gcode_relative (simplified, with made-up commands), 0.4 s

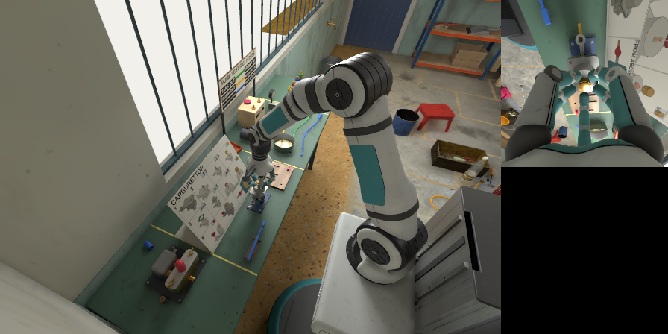R 481 -225 138, 0 0 -100, 48 -88 0, 30, tips 0 -23 147, 22 -7 147, 14 19 146, -14 19 146, -22 -8 146. Base. Camera 234 391 935, 29 -62 -73, -91 -41 -1

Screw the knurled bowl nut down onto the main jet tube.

G91 G1 X-0.1 Y0.5 Z0.0 A0.0 B0.0 C44.8 S30.7
